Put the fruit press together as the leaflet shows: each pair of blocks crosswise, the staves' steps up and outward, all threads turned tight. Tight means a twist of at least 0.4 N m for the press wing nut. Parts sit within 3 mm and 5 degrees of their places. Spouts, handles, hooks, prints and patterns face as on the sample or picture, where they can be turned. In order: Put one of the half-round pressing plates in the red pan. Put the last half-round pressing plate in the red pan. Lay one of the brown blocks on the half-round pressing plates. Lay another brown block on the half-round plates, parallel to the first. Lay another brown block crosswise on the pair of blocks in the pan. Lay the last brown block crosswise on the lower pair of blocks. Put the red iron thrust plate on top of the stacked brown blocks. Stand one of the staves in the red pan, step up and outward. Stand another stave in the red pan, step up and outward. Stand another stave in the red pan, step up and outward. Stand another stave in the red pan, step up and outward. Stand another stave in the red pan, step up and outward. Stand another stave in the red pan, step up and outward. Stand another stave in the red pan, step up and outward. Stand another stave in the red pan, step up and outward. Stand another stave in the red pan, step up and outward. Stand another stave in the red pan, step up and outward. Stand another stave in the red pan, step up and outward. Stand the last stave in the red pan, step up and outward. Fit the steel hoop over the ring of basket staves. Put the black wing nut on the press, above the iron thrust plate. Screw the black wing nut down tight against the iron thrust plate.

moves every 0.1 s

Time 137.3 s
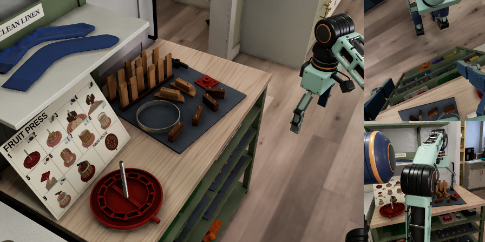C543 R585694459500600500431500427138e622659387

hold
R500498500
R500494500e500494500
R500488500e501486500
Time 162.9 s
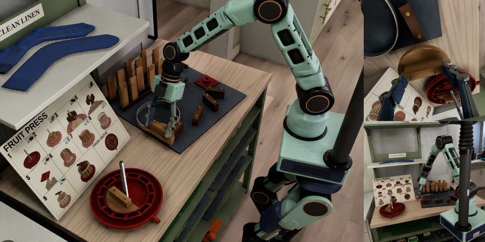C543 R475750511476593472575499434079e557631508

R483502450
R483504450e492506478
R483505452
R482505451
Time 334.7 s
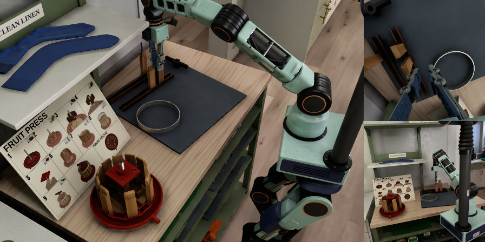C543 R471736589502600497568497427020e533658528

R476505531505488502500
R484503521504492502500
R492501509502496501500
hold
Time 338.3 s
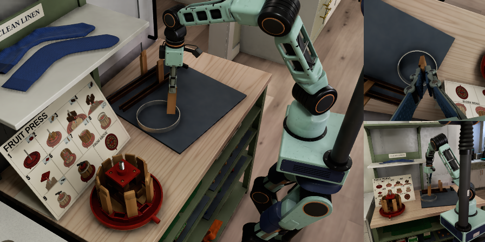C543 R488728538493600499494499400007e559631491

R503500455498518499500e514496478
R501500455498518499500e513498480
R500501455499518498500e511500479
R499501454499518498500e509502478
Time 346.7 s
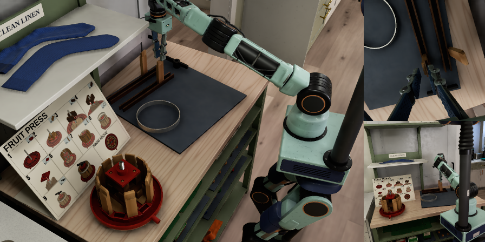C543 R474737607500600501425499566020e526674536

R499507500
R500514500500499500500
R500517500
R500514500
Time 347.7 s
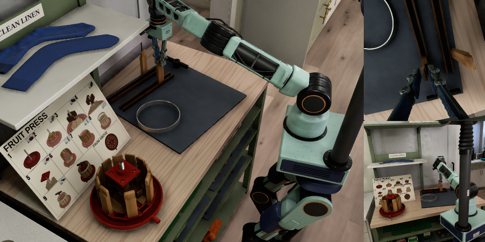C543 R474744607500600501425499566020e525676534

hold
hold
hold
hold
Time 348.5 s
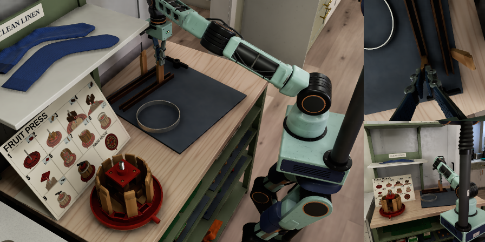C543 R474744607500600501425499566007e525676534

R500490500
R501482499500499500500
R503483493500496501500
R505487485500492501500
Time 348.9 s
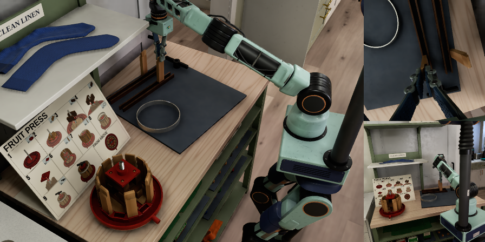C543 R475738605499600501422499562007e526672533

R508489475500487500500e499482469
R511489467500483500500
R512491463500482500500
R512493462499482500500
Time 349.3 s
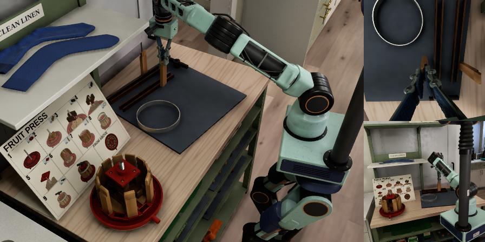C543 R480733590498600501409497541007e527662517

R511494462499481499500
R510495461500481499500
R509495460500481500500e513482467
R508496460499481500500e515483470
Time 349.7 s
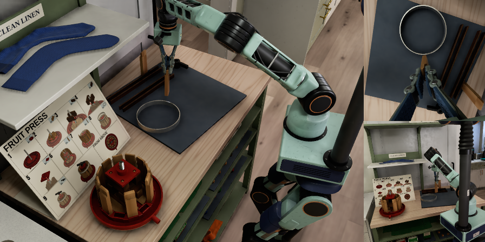C543 R484731573497600500401497513007e533652502

R508497461499482499500
R507497460500482499500
R506497460500482500500
R506498459499481500500
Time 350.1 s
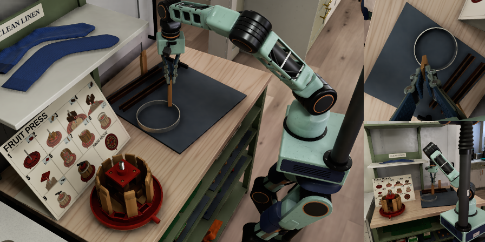C543 R486730555497600499401497485007e542644491

R505499459499481499500e519488480
R504498458499481499500e519490480
R504498458500482499500
R504499458499482500500
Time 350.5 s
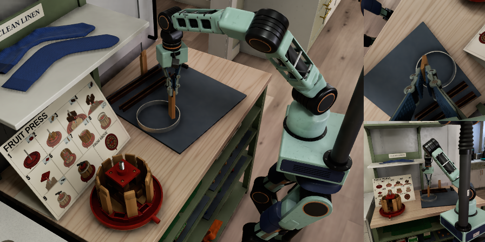C543 R488730537499600498410498457007e551638482

R503499458499481500500
R502499457499481499500
R501499457499482499500e516495488
R501499457499482500500
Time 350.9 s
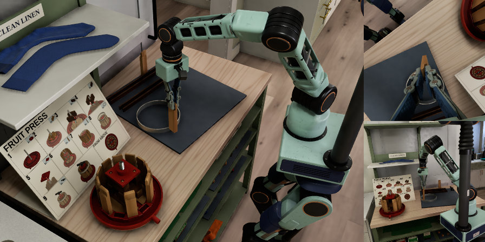C543 R488730518500600497425498433007e559634477

R501499457499482500500
R500499457499481499500
R499500457499481499500
R499500457499482500500e508499490
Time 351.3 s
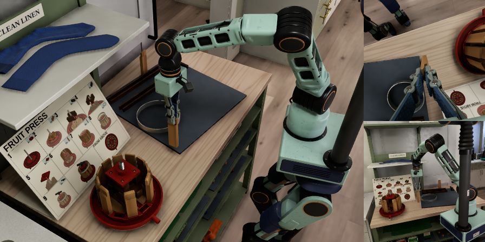C543 R488729499502600497448498415007e565633474

R499499457499482500500
R498500458499482500500
R497501460499481500500
R497500459499481500500
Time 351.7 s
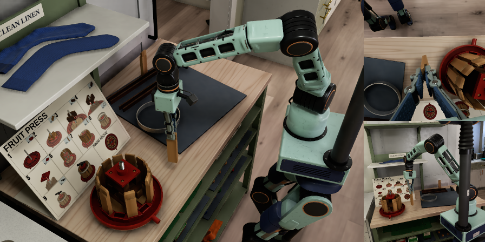C543 R486729480503600497474497403007e567633470

R496500459499482500500
R495501461499482501500e498507489
R494501462498481501500
R493501463499481501500
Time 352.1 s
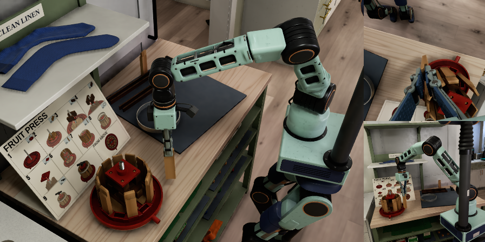C543 R484730465503600497499497400007e566636465

R491501465499482501500
R491502467499482500500
R490503470499482501500
R488503471499481501500
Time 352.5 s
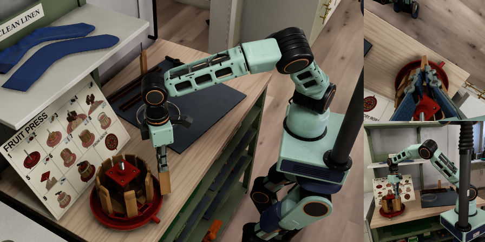C543 R480730450503600497527496404007e562640461

R487503475499482501500
R485504478500482502500e488514490
R483504482500482502500
R483505485500482502500
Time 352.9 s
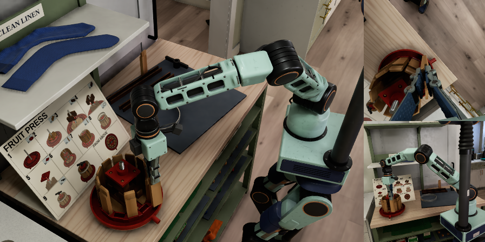C543 R473732440502600499553498415007e556647458

R482504491500483502500
R482503496501484502500
R484503500501487502500
R486503502501489501500
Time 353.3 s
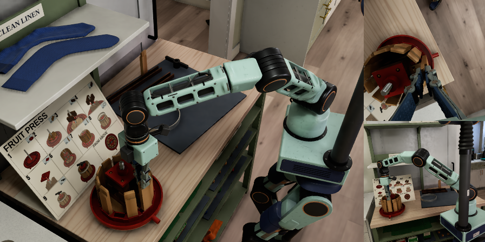C543 R464734438500600501573501432007e550652458

R492501502
hold
R501500500500500501500
hold
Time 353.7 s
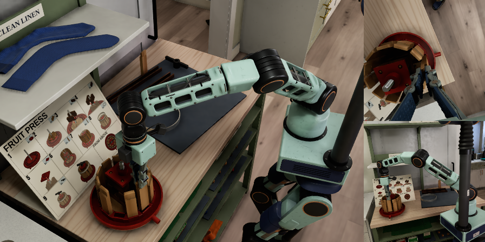C543 R463734438499600501575501434007e548653458

hold
hold
R500502500
R500504500
R500505500
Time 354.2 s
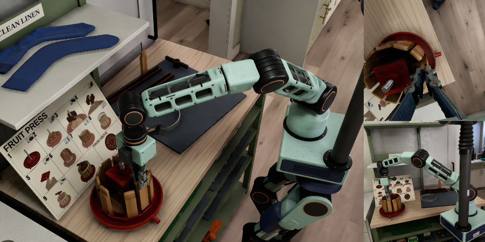C543 R463735438499600501575501434007e548653458

R500505500
R501505500
R500506500
R500505499
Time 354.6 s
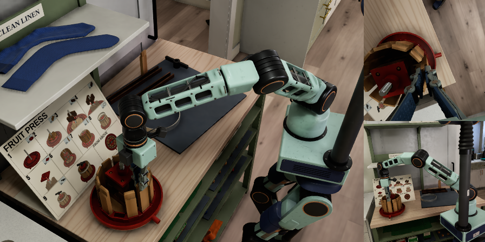C543 R463737438499600501575501434007e548654457

R500505500
R500505500
R500505500
R500505500
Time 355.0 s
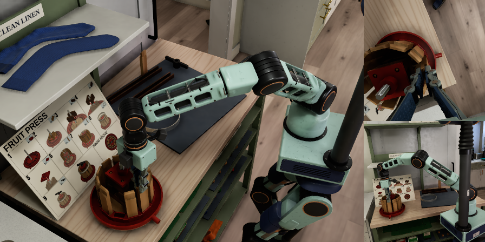C543 R463740438499600501575501434007e548654457

R500505500
R500505500
R500504500
R500502500
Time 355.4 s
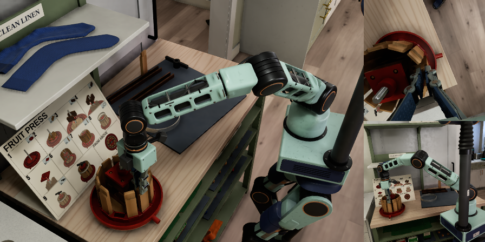C543 R463741438499600501575501434007e548655457

hold
hold
R500500500
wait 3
R500500500500500500510
R500500500500500500507
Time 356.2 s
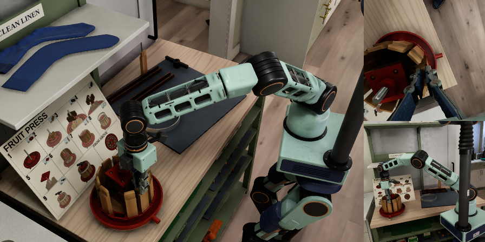C543 R463741438499600501575501434008e548655457

hold
hold
R500497500
R500488500
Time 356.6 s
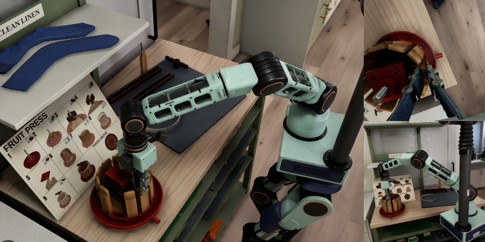C543 R463740438499600501575501434014e548654457

R500481504500501501500
R501482513500503502500
R502486524500505502500
R502487537501508503500
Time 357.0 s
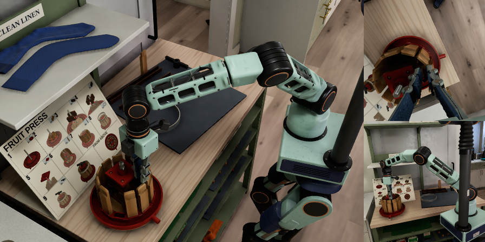C543 R464734444497600501572503431014e551649460

R503488548501511504500
R503491551501511505500e517479513
R503495552501511505500
R502498551501511505500
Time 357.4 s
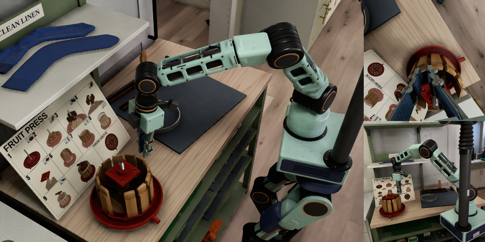C543 R466730468489599503558509419014e558640467

R502499553501512505500
R502500553501512505500
R502502552501511505500e506492512
R501503551501511505500e504494510
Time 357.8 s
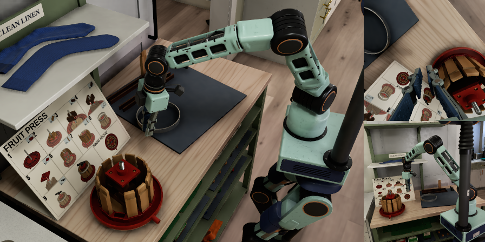C543 R467730492482598506542514410014e562634473

R501503552500511505528e502494512
R501503554500511505500
R500504553500511505500
R500504551500511505500
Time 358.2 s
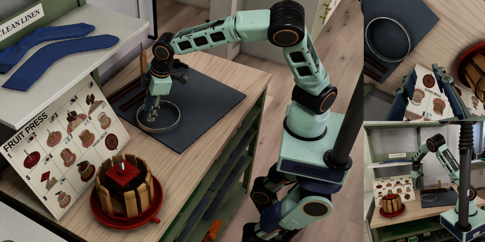C543 R468732512476597509527515405041e562632480

R500504551500511505500
R499504552499511505500
R498504552499511505500e489503514
R497504552499511505500
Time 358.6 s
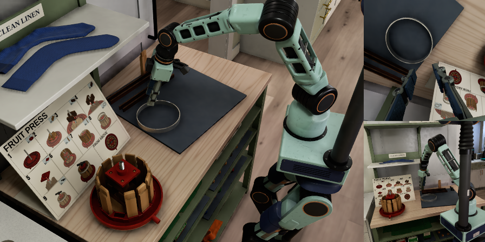C543 R468733535471595512509515402042e558632487

R497503552500511505500
R496502553499511505500
R495503551499511505500
R495503551499511504500
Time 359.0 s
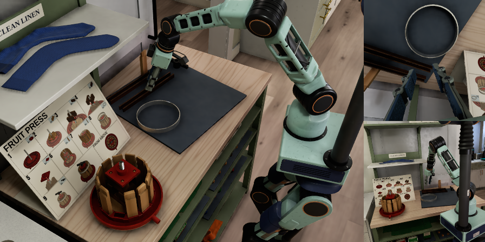C543 R467735562466593516489514402042e552635496

R494502552499510505500e482512521
R493502551499510505500
R492502552499511505500
R491501552498511505500
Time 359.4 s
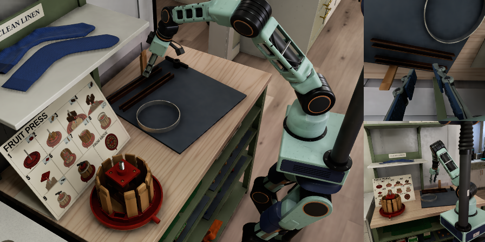C543 R464736582464591520475511404042e544641506

R491500552498511504500
R491500551499511504500
R490500552499511505500
R490500552498510505500e485525531
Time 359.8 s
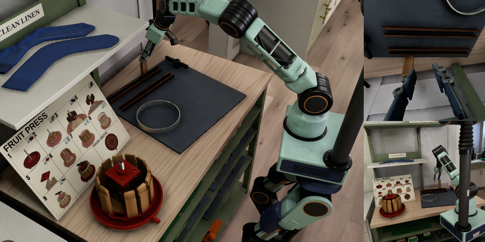C543 R460736608461589523457505410042e537650520

R490500548498509504500
R491500540499508504500
R494499528500506503500
R497499514
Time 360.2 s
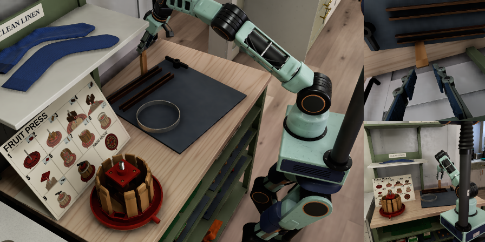C543 R457735623460588526448501415042e533660532

R499500503501501501500
hold
R500499499
hold
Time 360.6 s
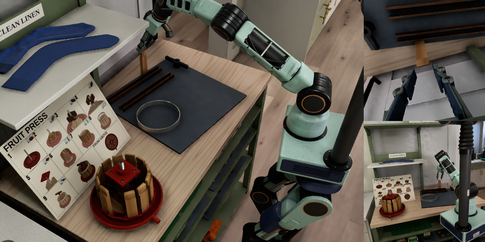C543 R457735623460588527447502415042e533660532

hold
R498504502499501500500
R495508503
R494511504
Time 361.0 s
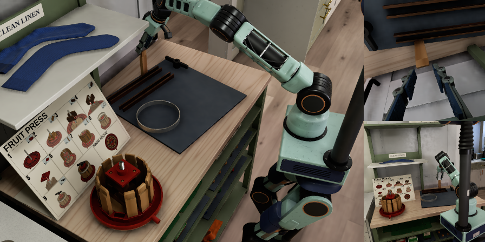C543 R456738624460588526446501416042e532662533

R495510503500501500500
R497507502
hold
hold
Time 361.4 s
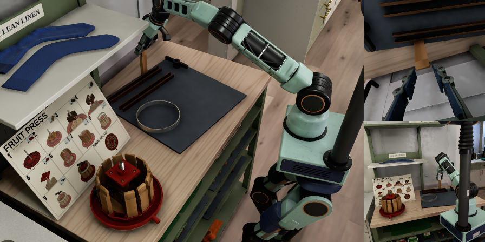C543 R455740625461588526446501416042e531664535

R500500500500500500460
R500500500500500500460
R500500500500500500461
hold
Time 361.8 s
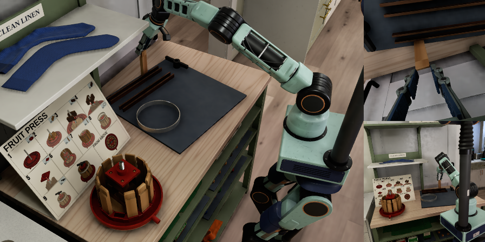C543 R455740625461588526446501416031e531664535

hold
hold
hold
R500492500
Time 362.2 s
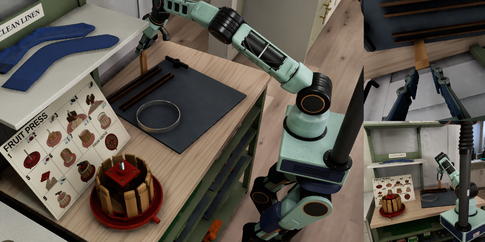C543 R455740625461588526446501416031e531664535

R500483499
R503480493500498500500
R506482484499496500500
R510482472498494500500
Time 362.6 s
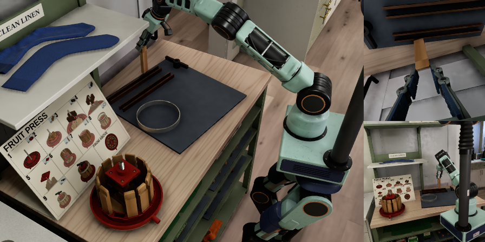C543 R456732620459588524449500414031e533659532

R514479461497491500500
R515478454497489500500e520467475
R515479452497489500500e522469474
R514481452497489500500e524472477
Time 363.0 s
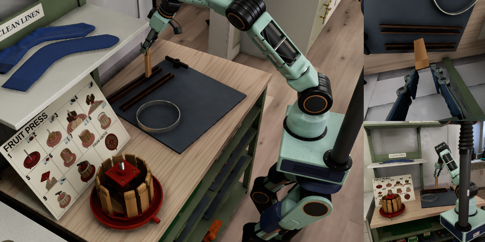C543 R462723600455588514463496407031e542644521

R513481452497489500500
R512481451497489500500
R511482449497488500500
R510484449498488500500
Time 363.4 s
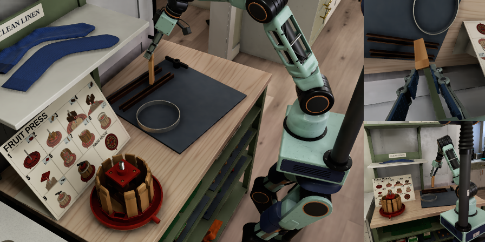C543 R467715578452588503479493402031e555633512

R509485450498489501500
R508485449498488501500
R507485449498488501500
R505486449498488500500e523490489
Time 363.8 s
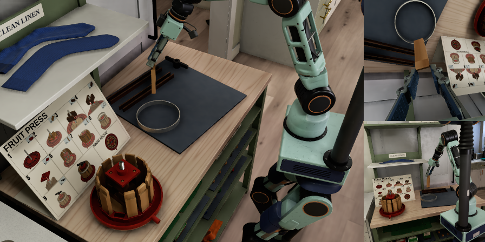C543 R470709559451587495495491401031e568626507

R504487447498488501500e522492490
R502488448498488501500
R502488448498488501500
R501488448498488502500
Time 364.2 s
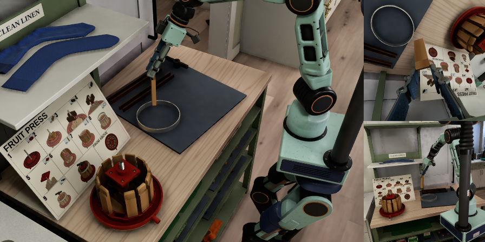C543 R471704535452586484513489401031e578622503

R499489447498488502500
R498490447499488502500
R497491448499488502500
R496491447499488503500
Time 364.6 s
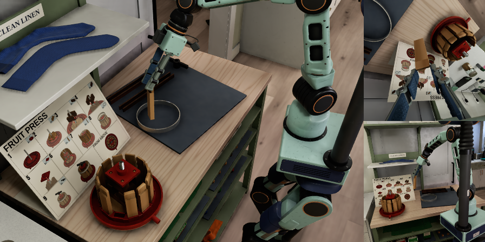C543 R469699509453584473533488406031e583621502

R495492447499488503500
R494493448498488503500
R493494447498488503500
R492495447499488503500
